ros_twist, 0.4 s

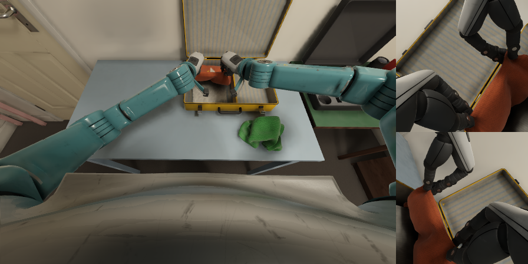R 616 -114 134, 50 1 -87, 72 56 42, 0, tips 19 35 125, 22 52 126, 4 48 126. L 613 11 133, 50 1 -87, -83 31 -47, 0, tips 15 -40 125, 21 -52 126, 4 -50 125. Base. Head 1 66. Camera 130 1 554, 41 0 -91, 1 -100 0

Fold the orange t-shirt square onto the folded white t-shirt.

right_twist: {linear: {x: -0.062, y: -0.001, z: -0.048}, angular: {x: 0.00, y: 0.11, z: 0.00}}
right_gripper: {position: 0.000}
right_thumb: {thumb_x: 0.000, thumb_y: 0.000, thumb_z: 0.000}
right_index: {index_x: 0.000, index_y: 0.000, index_z: 0.000}
right_middle: {middle_x: 0.000, middle_y: 0.000, middle_z: 0.000}
left_twist: {linear: {x: -0.060, y: -0.001, z: -0.049}, angular: {x: 0.00, y: 0.10, z: 0.00}}
left_gripper: {position: 0.000}
left_thumb: {thumb_x: 0.000, thumb_y: 0.000, thumb_z: 0.000}
left_index: {index_x: 0.000, index_y: 0.000, index_z: 0.000}
left_middle: {middle_x: 0.000, middle_y: 0.000, middle_z: 0.000}
cmd_vel: {linear: {x: 0.000, y: 0.000}, angular: {z: 0.000}}
head: {pan: 0.00, tilt: 0.00}
